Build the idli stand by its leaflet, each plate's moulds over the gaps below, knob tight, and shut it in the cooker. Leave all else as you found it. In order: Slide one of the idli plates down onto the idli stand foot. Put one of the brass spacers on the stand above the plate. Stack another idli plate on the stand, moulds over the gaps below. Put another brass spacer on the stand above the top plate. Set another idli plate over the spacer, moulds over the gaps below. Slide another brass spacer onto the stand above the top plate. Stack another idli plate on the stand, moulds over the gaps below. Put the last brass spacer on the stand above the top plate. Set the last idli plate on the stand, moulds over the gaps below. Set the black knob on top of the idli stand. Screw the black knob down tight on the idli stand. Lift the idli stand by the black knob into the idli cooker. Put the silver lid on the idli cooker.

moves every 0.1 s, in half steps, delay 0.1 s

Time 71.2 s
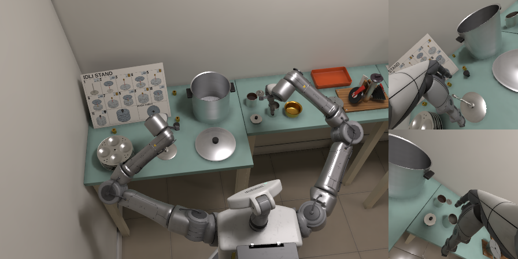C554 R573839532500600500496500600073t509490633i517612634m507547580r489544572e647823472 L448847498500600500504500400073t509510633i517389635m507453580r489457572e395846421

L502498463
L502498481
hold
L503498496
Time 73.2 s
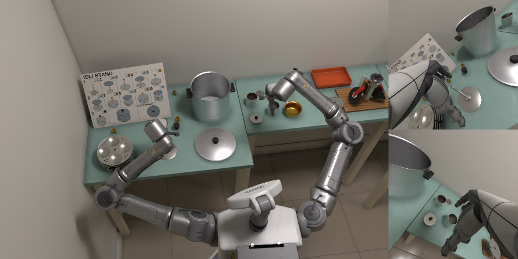C554 R573838532500600500496500600073t509490633i517612634m507547580r489544572e646821472 L448846493500600500504500400073t509510633i517389635m507453580r489457572e394842416

R503470496e499472503 L503470496e500474504
R504464498e498466501 L502462499e503468505
R502456499e496462502 L502456499e504462507
R501450497e496458502 L501450497e502458508
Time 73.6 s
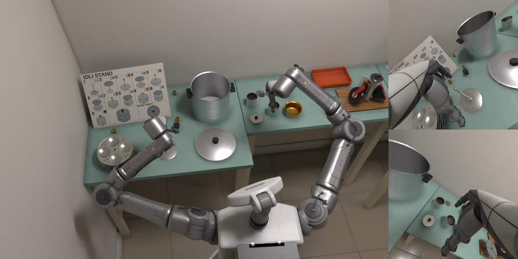C554 R573832532500600500496500600073t509490633i517612634m507547580r489544572e647816472 L448841493500600500504500400073t509510633i517389635m507453580r489457572e394837416

R501444497e496452502 L503444496e502454508
R503446496e496452502 L503444496e502452508
R503450496e498454501 L501448497e503454505
R504456498e498458501 L501454497e502458504
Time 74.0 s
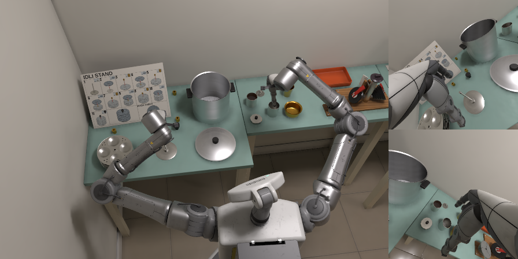C554 R573820532500600500496500600073t509490633i517612634m507547580r489544572e646804472 L448829493500600500504500400073t509510633i517389635m507453580r489457572e394825417

R502458499e499462503 L502458499e500462504
R501456497e497460504 L504454498e501460506
R501454497e499456503 L503452496e501458506
R503452496e498454501 L503452496e502456504
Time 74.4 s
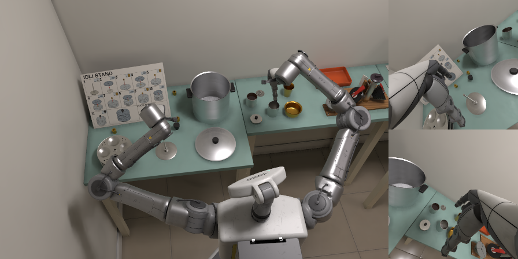C554 R573813532500600500496500600073t509490633i517612634m507547580r489544572e646797472 L448821493500600500504500400073t509510633i517389635m507453580r489457572e394819417

R503454496e498458501 L501454497e502458504
R503458496e499462503 L501456497e501462506
R504456498e497460504 L501454497e501460506
R502452499e497456504 L504452498e501456506
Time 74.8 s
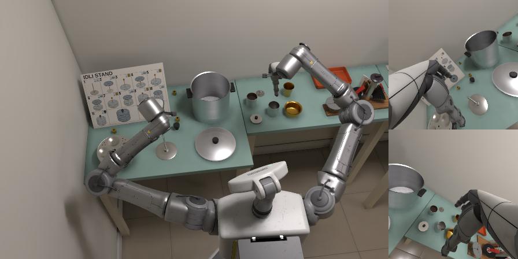C554 R573803532500600500496500600073t509490633i517612634m507547580r489544572e646786472 L448811493500600500504500400073t509510633i517389635m507453580r489457572e394807417

R501448497e496454502 L503450496e503454505
R503454496e498458501 L503456496e502460504
R503458496e498462501 L501458497e501462506
R504460498e499462503 L501458497e501464506
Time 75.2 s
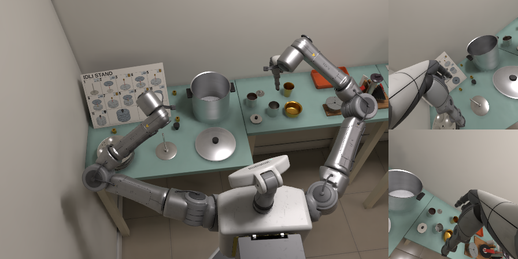C554 R573794532500600500496500600073t509490633i517612634m507547580r489544572e646778472 L448802493500600500504500400073t509510633i517389635m507453580r489457572e394800417

R502454499e497458504 L502452499e501458506
R503454496e499456503 L503452496e500456504
R503450496e498454501 L503450496e503454505
R503452496e498458501 L503452496e501458506
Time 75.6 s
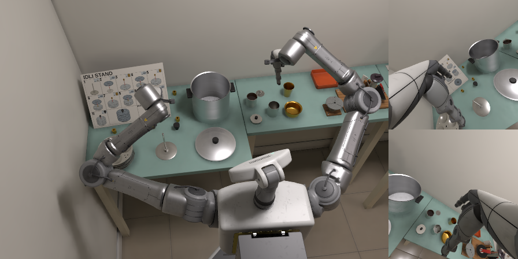C554 R573784532500600500496500600073t509490633i517612634m507547580r489544572e646767472 L448792493500600500504500400073t509510633i517389635m507453580r489457572e394789417

R501454497e496460502 L503456496e501460506
R501460497e497462504 L501458497e501462506
R504456498e499458503 L501454497e501460506
R504452498e498456501 L504450498e501456506
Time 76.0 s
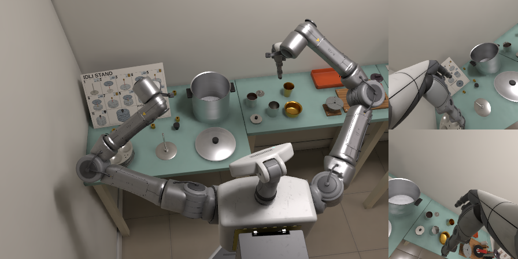C554 R573775532500600500496500600073t509490633i517612634m507547580r489544572e646758472 L448784493500600500504500400073t509510633i517389635m507453580r489457572e394780417

R503454496e498458501 L503454496e503458505
R503458496e497462504 L503458496e501462506
R503454496e497458504 L501454497e501460506
R501450497e496454502 L503450496e501456506
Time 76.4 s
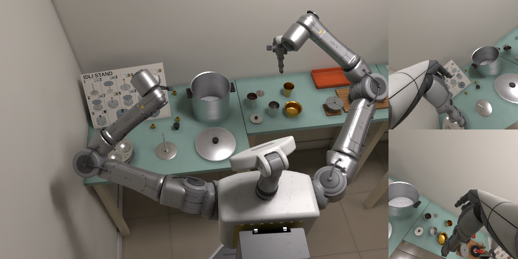C554 R573767532500600500496500600073t509490633i517612634m507547580r489544572e646752472 L448776493500600500504500400073t509510633i517389635m507453580r489457572e394773417

R501450497e496456502 L503452496e501456506
R503452496e496458502 L503452496e501458506
R503458496e499460503 L501456497e501460506
R504456498e499458503 L503454496e501460506
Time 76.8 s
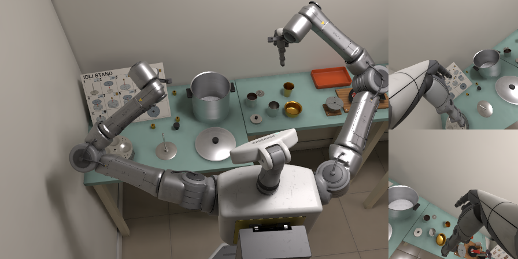C554 R573758532500600500496500600073t509490633i517612634m507547580r489544572e646742472 L448766493500600500504500400073t509510633i517389635m507453580r489457572e394764417

R504452498e499456503 L503452496e501456506
R503448496e496454502 L504448498e502454508
R503452496e496456502 L503452496e501458506
R503458496e499460503 L503456496e501460506
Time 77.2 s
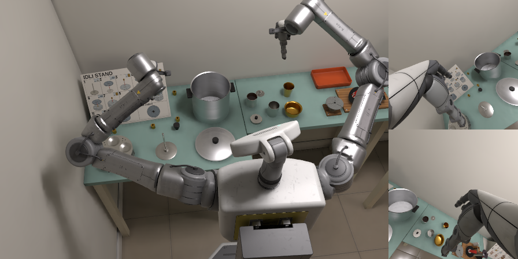C554 R573747532500600500496500600073t509490633i517612634m507547580r489544572e646731472 L448755493500600500504500400073t509510633i517389635m507453580r489457572e394752417

R503464496e501462502 L501462497e499462503
R503470496e501468502 L501468497e499466503
R504476498e499476503 L503476496e500478504
R504482498 L503484496e501490506
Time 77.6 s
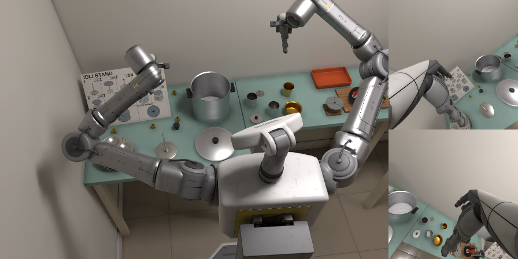C554 R573741532500600500496500600073t509490633i517612634m507547580r489544572e647724472 L448749493500600500504500400073t509510633i517389635m507453580r489457572e393745416

L504490498e503498510
R501494497 Le502502508
hold
hold
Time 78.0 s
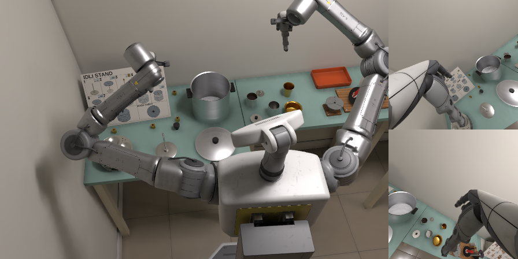C554 R573739532500600500496500600073t509490633i517612634m507547580r489544572e647723472 L448747493500600500504500400073t509510633i517389635m507453580r489457572e393744416

hold
hold
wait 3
B501500505
B501499513
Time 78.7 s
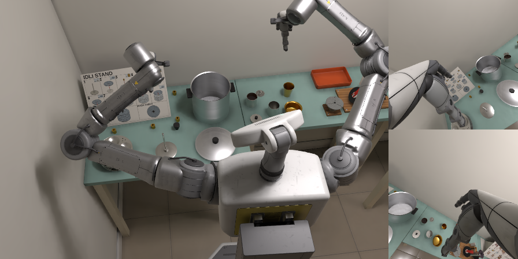C554 R573739532500600500496500600073t509490633i517612634m507547580r489544572e647722472 L448747493500600500504500400073t509510633i517389635m507453580r489457572e393744416

B502499523
B503498531
B505498540
B505497548
